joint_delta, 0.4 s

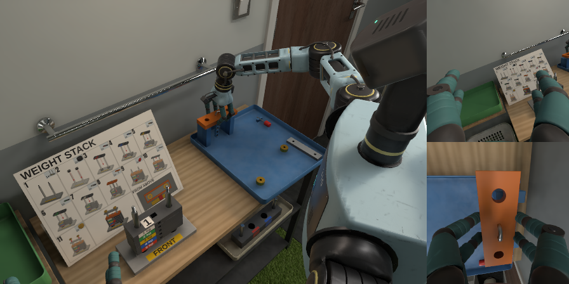R joints 82 77 -96 88 -97 71 -137, 487 -482 145, 12 -7 -99, 85 -50 14, 46, tips 19 -30 130, 19 32 131, -19 32 131, -19 -30 131. L joints 4 20 45 129 -89 83 -142, 444 319 417, 77 -63 -7, -62 -72 -32, 112, tips 19 66 131, 19 -66 131, -19 -66 131, -19 66 131. Torso joints 680. Base. Camera 190 451 871, 24 -71 -66, -94 -34 3

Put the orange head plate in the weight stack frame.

R510481523680456565697485t500526491i500460483m500460483r500539483 L499500500499500500499500 B500500500
